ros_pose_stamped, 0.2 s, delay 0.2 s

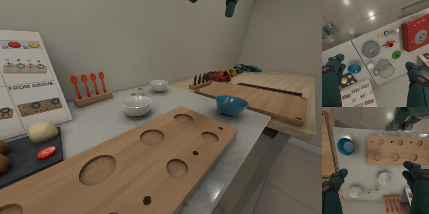R 283 -339 296, 1 0 -100, 0 100 0, 120, tips 0 -70 145, 12 68 147, -12 68 147. L 267 496 349, 21 16 -97, 48 85 24, 126, tips 0 75 145, 12 -74 147, -12 -74 147. Base. Head -47 26. Camera 171 -67 214, 61 -65 -45, -73 -69 0
right_pose: {position: {x: 0.2827, y: -0.3386, z: 0.2956}, orientation: {x: 0.000, y: 1.000, z: 0.000, w: 0.003}}
right_gripper: {position: 0.1204}
right_thumb: {thumb_x: 0.0000, thumb_y: -0.0697, thumb_z: 0.1455}
right_index: {index_x: 0.0115, index_y: 0.0679, index_z: 0.1469}
right_middle: {middle_x: -0.0115, middle_y: 0.0679, middle_z: 0.1469}
left_pose: {position: {x: 0.2672, y: 0.4964, z: 0.3495}, orientation: {x: 0.258, y: 0.957, z: 0.104, w: 0.082}}
left_gripper: {position: 0.1261}
left_thumb: {thumb_x: 0.0000, thumb_y: 0.0751, thumb_z: 0.1454}
left_index: {index_x: 0.0115, index_y: -0.0741, index_z: 0.1465}
left_middle: {middle_x: -0.0115, middle_y: -0.0741, middle_z: 0.1465}
base: {forward: 0.0000, left: 0.0000, turn_left: 0.000}
head: {pan: -0.813, tilt: 0.462}

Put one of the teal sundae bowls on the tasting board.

right_pose: {position: {x: 0.2826, y: -0.3386, z: 0.2955}, orientation: {x: 0.000, y: 1.000, z: -0.001, w: 0.002}}
right_gripper: {position: 0.1207}
right_thumb: {thumb_x: 0.0000, thumb_y: -0.0696, thumb_z: 0.1455}
right_index: {index_x: 0.0115, index_y: 0.0683, index_z: 0.1468}
right_middle: {middle_x: -0.0115, middle_y: 0.0683, middle_z: 0.1468}
left_pose: {position: {x: 0.2673, y: 0.4963, z: 0.3491}, orientation: {x: 0.258, y: 0.957, z: 0.104, w: 0.082}}
base: {forward: 0.0016, left: -0.0489, turn_left: -0.055}
